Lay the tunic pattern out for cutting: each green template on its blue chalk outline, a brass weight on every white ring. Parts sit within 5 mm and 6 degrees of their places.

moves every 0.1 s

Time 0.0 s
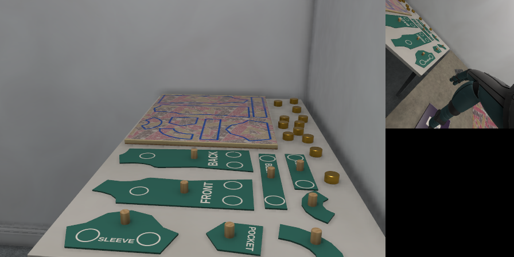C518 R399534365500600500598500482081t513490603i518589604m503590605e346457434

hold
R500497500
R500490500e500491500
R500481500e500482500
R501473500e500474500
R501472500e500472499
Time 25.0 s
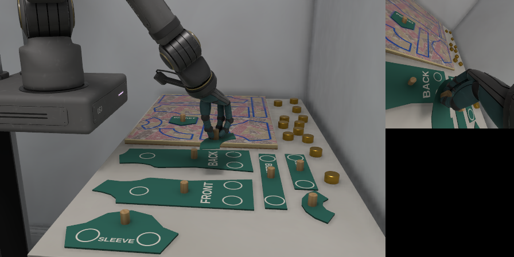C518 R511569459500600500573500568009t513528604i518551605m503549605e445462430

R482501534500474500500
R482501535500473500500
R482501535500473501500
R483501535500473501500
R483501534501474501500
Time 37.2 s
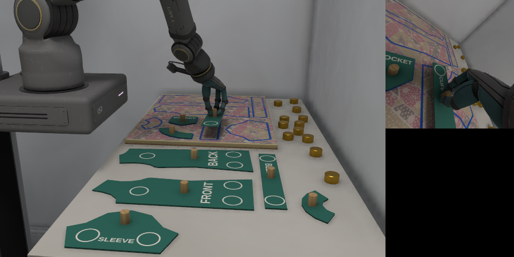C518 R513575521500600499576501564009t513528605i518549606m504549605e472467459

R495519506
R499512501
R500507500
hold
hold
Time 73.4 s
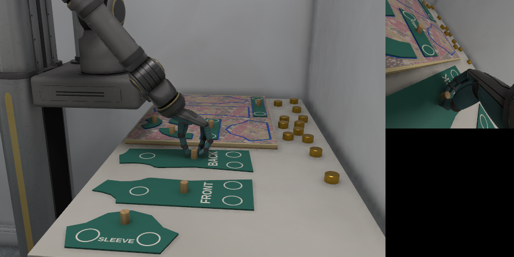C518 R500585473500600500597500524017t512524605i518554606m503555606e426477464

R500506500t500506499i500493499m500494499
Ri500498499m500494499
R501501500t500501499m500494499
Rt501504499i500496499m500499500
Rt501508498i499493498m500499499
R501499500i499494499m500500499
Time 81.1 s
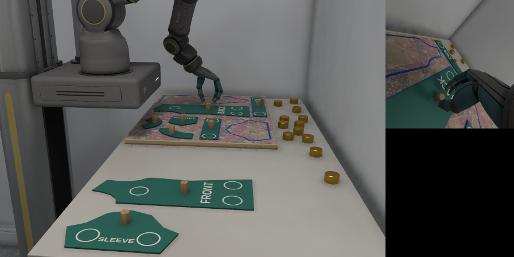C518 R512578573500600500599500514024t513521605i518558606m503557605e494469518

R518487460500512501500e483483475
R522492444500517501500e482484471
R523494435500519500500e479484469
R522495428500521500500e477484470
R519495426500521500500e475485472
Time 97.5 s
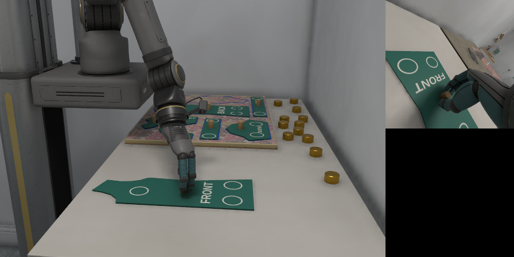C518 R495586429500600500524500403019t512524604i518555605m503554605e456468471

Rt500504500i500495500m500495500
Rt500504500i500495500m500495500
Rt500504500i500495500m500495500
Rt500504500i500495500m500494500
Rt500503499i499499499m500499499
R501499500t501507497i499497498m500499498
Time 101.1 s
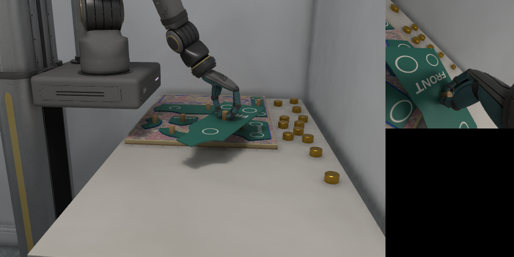C518 R520568494500600500598500481009t512528605i518550605m503549605e457452488

R508499555501474500500e510504500
R507499555501474500500e511505499
R505499556501473500500
R504499556500473500500
R503500555500473500500
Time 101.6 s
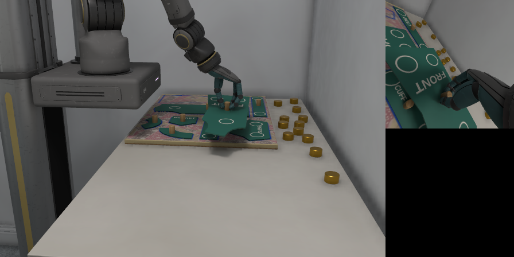C518 R523568516500600500599500517009t512528605i518550605m503549605e462454489

R501500556500474500500
R500500556501474500500
R498500556501474500500
R497500555501474500500
R495500555500474500500
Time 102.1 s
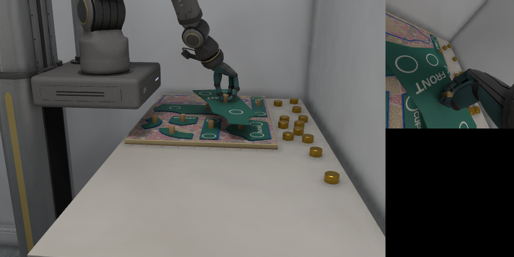C518 R523568539500600500586500551009t512528605i518550605m503549605e470456493

R494501555500473500500
R493501555500473500500
R491501555501473500500
R490501555501474500500
R489501554501474500500
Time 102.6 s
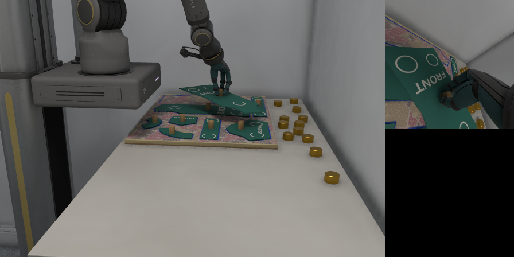C518 R520569561500600500562501578009t512528605i518550605m503549605e479459500

R488501554500474500500
R486502553500474500500
R485502553500474500500
R483502553501474500500
R482502553501473500500
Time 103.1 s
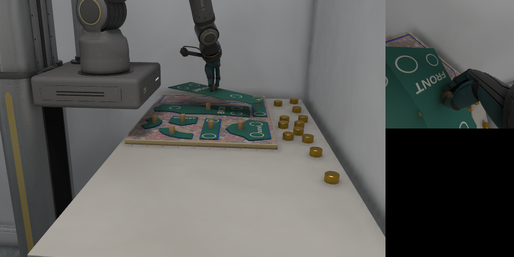C518 R515570582500600499531501595009t512528605i518550605m503549605e488463511

R481502552501473500500
R480503552500474500500
R480504551500474500500
R480507549500475500500
R482514541501478500500
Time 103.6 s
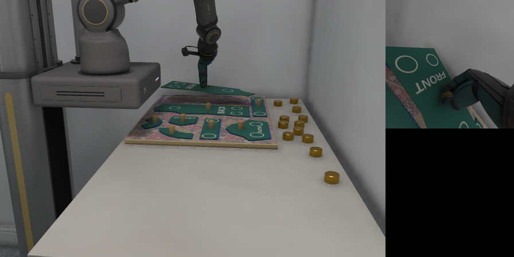C518 R507571603500600499495501600009t512528605i518550605m503549605e494470524

R485520532501483500500
R490523520501489500500
R495521510
R498516503
R499510500
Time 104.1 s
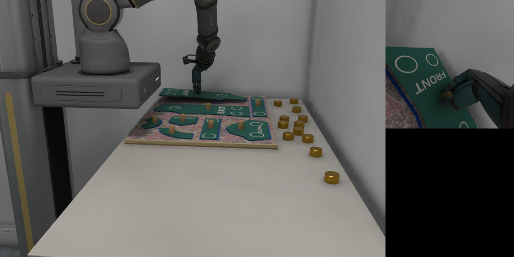C518 R503580612500600500479500598009t512528605i518550605m503549605e499479531

hold
hold
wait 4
R500498498
hold
hold
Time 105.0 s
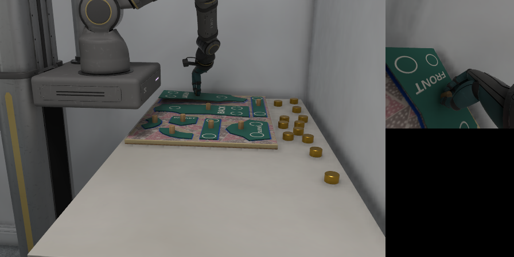C518 R503581612500600500479500598009t512528605i518550605m503549605e499480531

hold
R500502499500501500500
R500506499500503500500
R500508499
R500507499
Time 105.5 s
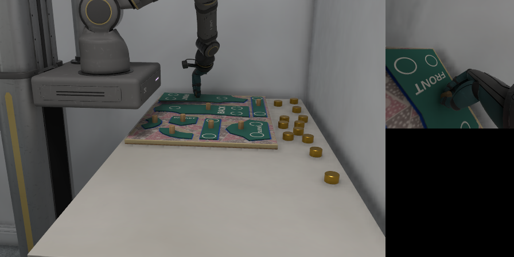C518 R503583612500600500481500598009t512528605i518550605m503549605e499481531

R500504499t500509497i500496499
R500502499t500507498i500497499m500498499
R500500499t500502500i500499500m500499500
Rt500499500i499500500m500501500
R500498499t500498500i500501500
Rt500498500i500502500m500502500
Rt500498500i500503500m500503500
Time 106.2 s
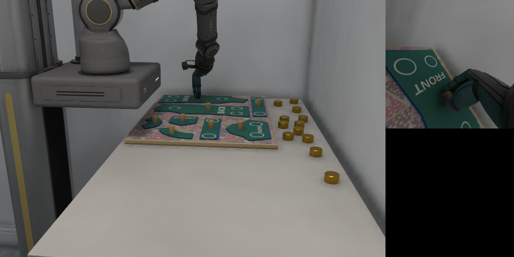C518 R503583612500600500481500598014t512526605i518552605m503551606e500481532

Rt500495500i500506500m500507500
Rt501495500i500504500
Ri500503500
Rm501502500
R500495500
R500487500
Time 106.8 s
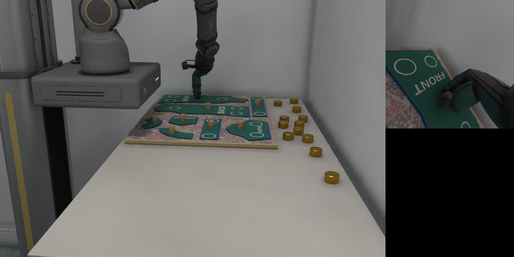C518 R503583612500600500481500598024t513521605i518557605m503558606e499481532

R501479498500501500500
R503474496500502500500e489477497
R508476488500505500500t500496500i500505500m500504500e490478490
R517481477500509500500t500493500i500508500m500507500
R527487464500514500500
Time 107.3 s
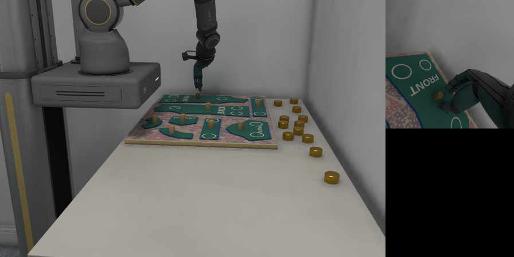C518 R505575609500600500486500599031t513518605i518561606m504561606e496474529

R535491453500519500500
R540493447500522500500
R543494444500523500500
R544495442500524500500
R544495442500524500500
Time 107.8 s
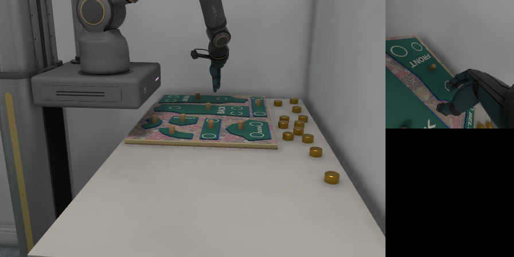C518 R519572592500600500511500599038t512514605i518565606m504565606e494470514

R544496442499524500500
R543497442499524500500
R543498443500524500500
R544499443500524500500
R544500442500523500500
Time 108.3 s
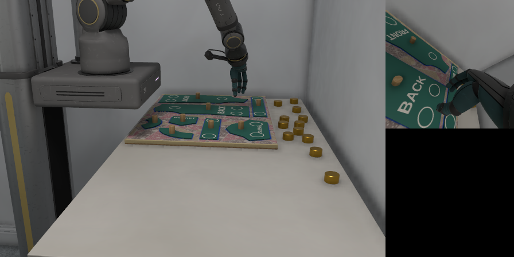C518 R537571567500600500546500589039t512514605i518565606m504565606e490468503

R544501442500523500500
R543502443500523500500
R543503443500524500500
R544503443500524500500
R544504442499524499500
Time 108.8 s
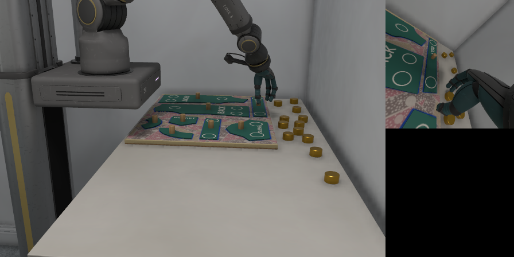C518 R555572544499600500571500570039t512514605i518565606m504565606e489470497

R543508443499524499500
R542515444499523499500
R538520450500521500500
R531522459500517500500
R522519472500512500500
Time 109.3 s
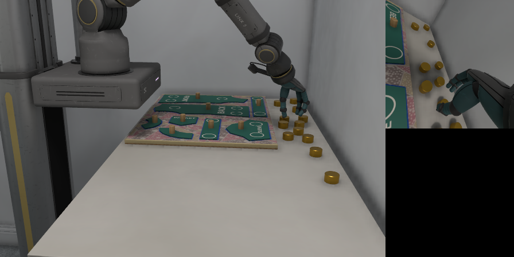C518 R571577523499600500589500546039t512514605i518565606m504565606e493477496

R512513484
R506507492
R502503497
hold
hold
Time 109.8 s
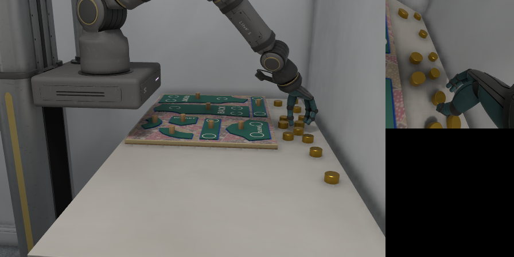C518 R574581519500600500592500540039t512514605i518565606m504565606e495481496

hold
hold
hold
hold
R500500501
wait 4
R499504500
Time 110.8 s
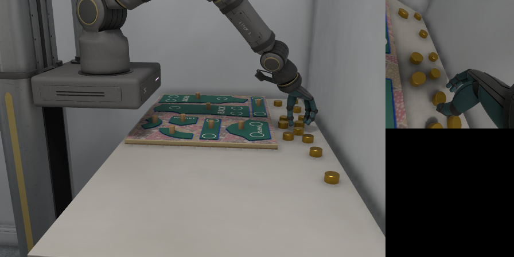C518 R574581519500600500592500540039t512514605i518565606m504565606e495481496

R499509499
R499514499
R500515499t500505500i500497500m500496500
R500513500t500507500i500495500m500494500
R500509500i500495500
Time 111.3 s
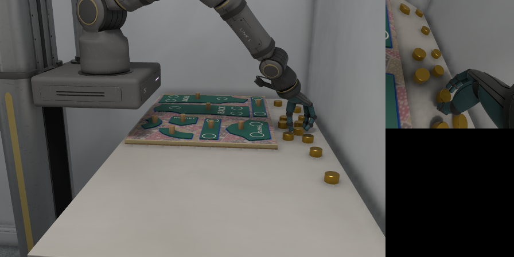C518 R574586519499600500592500540032t513517605i518563606m504562606e496484495

Rt500506500i500494500m500494500
Rt500505500i500494500m500494500
Rt500500499i500494500m500499500
Rt500505499i500497499m500498499
Rt501511497i500496498m500497498
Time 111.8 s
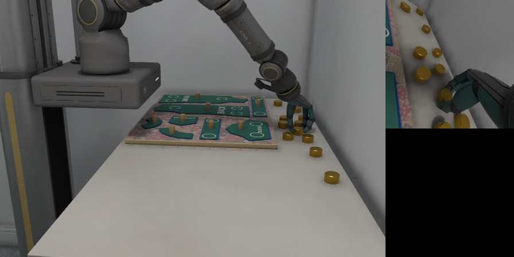C518 R574587519500600500592500540026t512519605i518557606m504557606e496485495

R500498499t502516496i500494498m500496498
R500492500
R500485500t501513497
R500479500i499492498
R500478499m500495498
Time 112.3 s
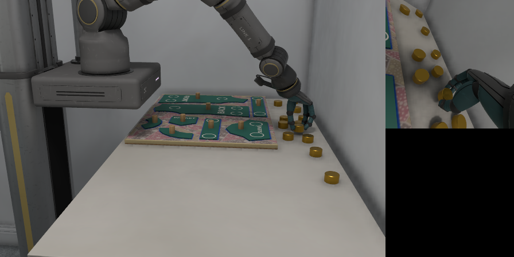C518 R574584519500600500592500540024t513522604i518558605m503558605e495483495

R500483499
hold
R500496500
hold
hold
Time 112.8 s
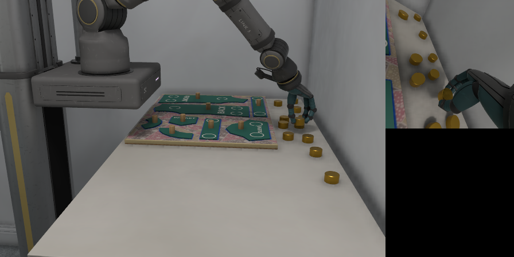C518 R574580519500600500592500540024t513522604i517558605m503557605e494480496

hold
R497491502500501500500
R492484505500503500500
R479480513500506500500
R466482522500509500500
R453485530500513500500
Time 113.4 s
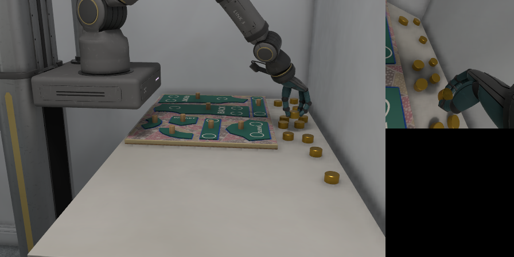C518 R569575523500600500593500536024t513522604i517558605m503557605e491472499

R445489535500515500500
R441492538500516500500e479464535
R439494539500517500500e480468537
R438495538500517500500e480473538
R438496538499517501500e481477538
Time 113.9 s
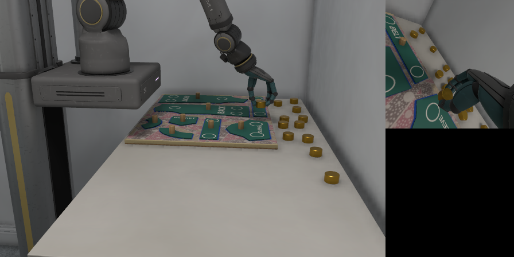C518 R546571538501600501599499514024t513522604i517558605m503557605e483458512

R438497538499517501500e482482536
R438498539500517501500e484487534
R438500539500517501500
R438501538500517500500
R439502538499517501500
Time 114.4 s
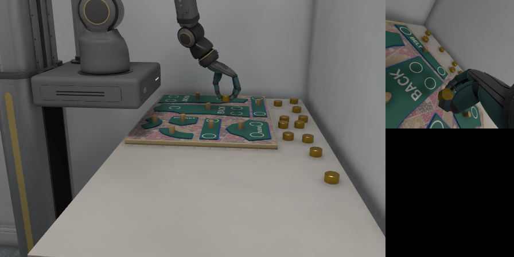C518 R522571554500600500600500491024t513522604i517558605m503557605e478453526

R439503538499517500500t500512497i500492498
R439504538500517501500
R438505538500517501500
R439507538500516501500
R441511536500516501500
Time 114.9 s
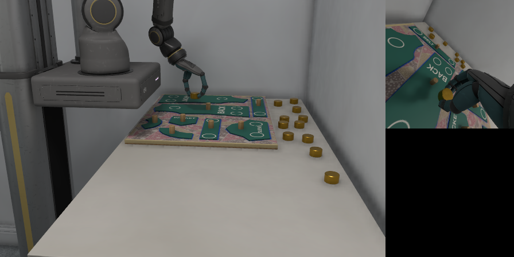C518 R498573570500600500595500468024t512522604i518558605m503557605e478456540

R450517530500513500500
R462522523500510500500
R477524514500506500500
R489522507
R496516502
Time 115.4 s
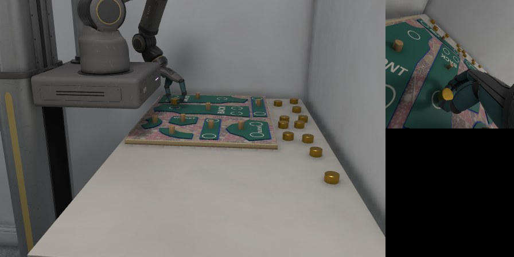C518 R484581579500600500590500456024t512522604i518558605m503557605e481467554

R499510500
hold
Rt500509498i500494499m500497499
Rt500503500i500498500m500499500
R501499499t500499500i500501500m500501500
Rt500499500i500501500m500501500
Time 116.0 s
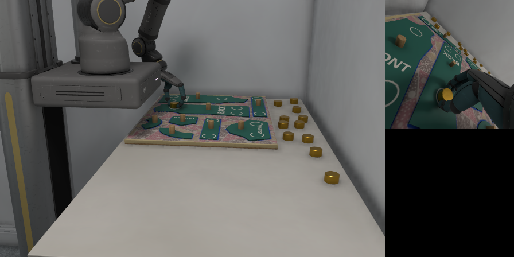C518 R483583579500600500590500456027t512520605i518559605m503559605e482469556

R500499499t500498500i500502500m500502500
R500499499t500498500i500503500m500503500
Rt500494500i500506500m500506500
Ri500504500
Rt501496500
Ri500501500
hold
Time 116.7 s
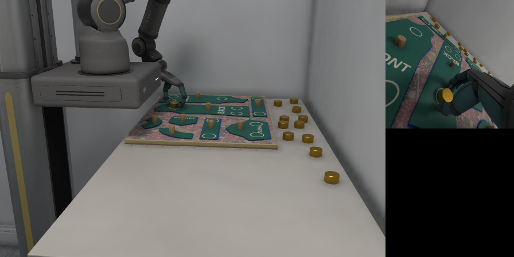C518 R483583579500600500590500456039t513514605i518565605m503565605e482469556

R501499498
hold
hold
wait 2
R500490499
R501481499
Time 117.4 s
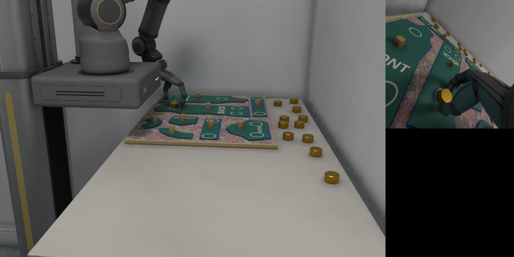C518 R483582579500600500590500456039t513514605i518565605m503565605e481468555

R504475496
R509475492
R520481481
R532487470500499500500
R543491457500498500500e499481462
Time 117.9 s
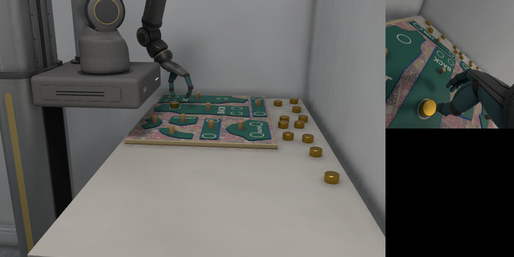C518 R490574573500600500590500456039t513514605i518565605m503565605e479460547

R549493449
R551494444500498500500
R550495442500498500500
R549495440499497500500
R547496439
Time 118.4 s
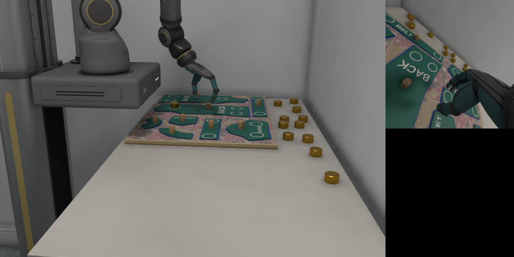C518 R508572554500600500591500459039t513514605i518565605m503565605e477453531

R546496437500498500500
R544497436500498500500
R543497435500498500500
R542498434500497500500
R541498434
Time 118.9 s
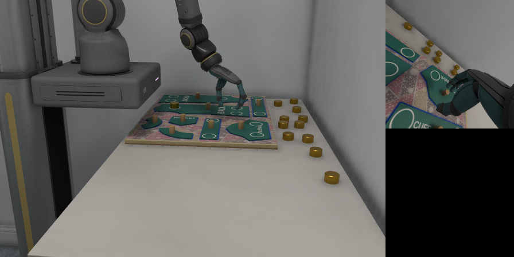C518 R527571526499600500593501462039t513514605i518565605m503565605e476452520

R539499433500498499500
R538499432499498499500
R537500432499498499500
R537500431499498500500
R536501431500498500500
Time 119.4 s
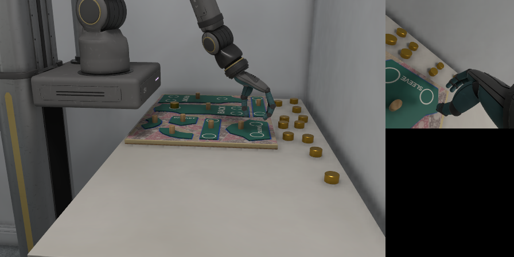C518 R542571500500600500594500465039t513514605i518565605m503565605e478455508

R536501431500497500500
R535502431
R535502431500498499500
R534503431500498499500
R534504431500498499500
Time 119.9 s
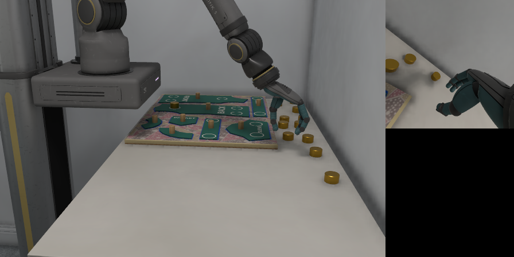C518 R556572473500600500595500468039t513514605i518565605m503565605e482464494

R535505431500497500500
R535510432
R534515434499498500500
R529519443499498499500
R523521455
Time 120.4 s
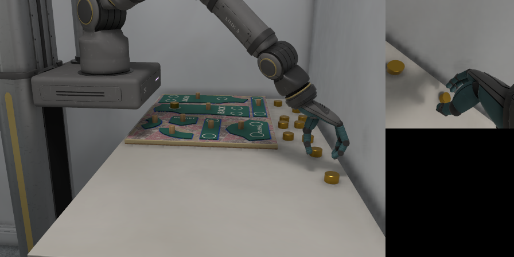C518 R569577447499600500596501471039t513514605i518565605m503565605e487482483

R515517471
R509511485
R504505494
R502502498
hold
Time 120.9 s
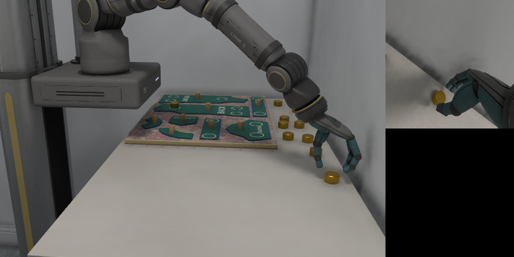C518 R572581441500600500596500472039t513514605i518565605m503565605e489492480

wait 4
R500499501
hold
hold
hold
R500505501
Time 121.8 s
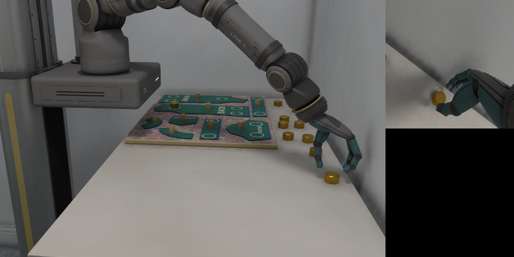C518 R572581442500600500596500471039t513514605i518565605m503565605e489492480

R500509501
R500514501
R500515500t500503500i500497500m500497500
R499513500t500506500i500495500m500495500
R499509500i500495500m500495500
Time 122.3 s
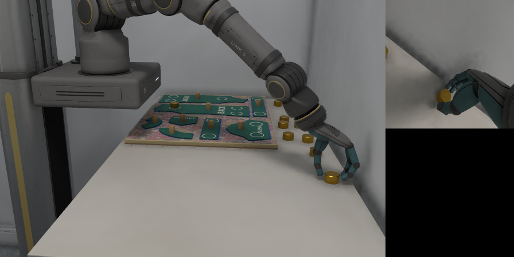C518 R572586442500600500596500471034t513516605i518563605m503563605e490496480

R500505500t500505500i500494500m500495500
Rt500505500i500494500m500495500
Ri500499500m500495500
Rt500500499m500494500
Rt500505499i500496499m500499499
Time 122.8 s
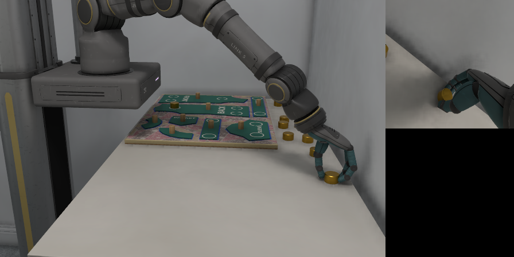C518 R572587442500600500596500471026t513519605i518559606m503556606e490497480

R500498500t500510497i499492498m501498498
R500492500t500509498i500494499m501500499
R500485500t501509498m500498499
R500479500t501509498i500494498m500497499e499483505
R499478500i499493498e500483505
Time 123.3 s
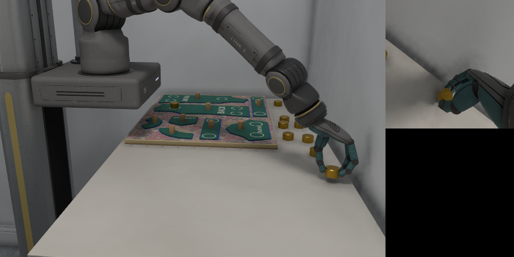C518 R572583442500600500596500472024t513521604i518557605m503557605e489494480

R500483500t501510498
Rt501511498i499492499m500496499
Rt501513497i500491498
hold
hold
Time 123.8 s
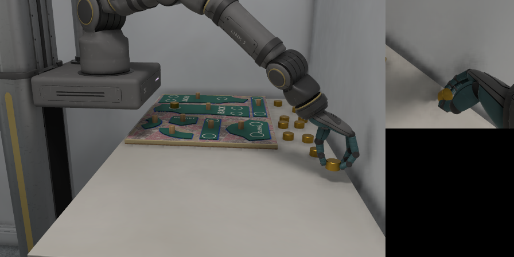C518 R572580442500600500596500471024t513521604i518557606m503557605e489491481

R497491503500498500500
R492483507500496500500
R481479518500491500500
R470481530500486500500
R459485541500481500500
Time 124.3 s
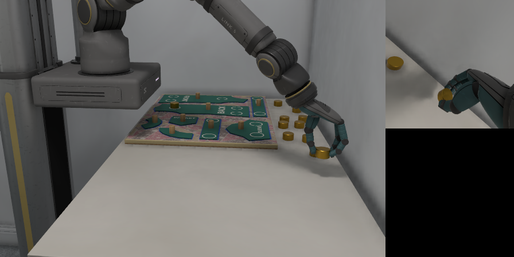C518 R567575446500600500598500479024t513521604i519557606m503557605e485483480

R453488549500477500500
R449491553500475500500
R447493554501474501500
R447495554501473501500
R447497554501473501500
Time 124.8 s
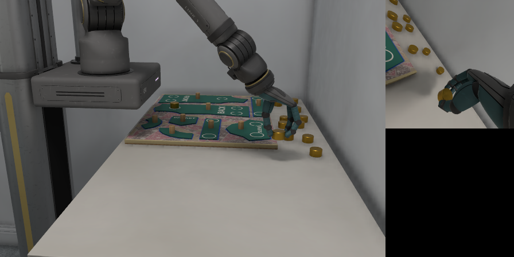C518 R546571468500600499599500514024t513521604i519557606m503557605e467471473

R447499555501473500500
R447501555501474500500
R447502555501474500500
R447504554500474500500t502513497i499491498
R447507553500474500500
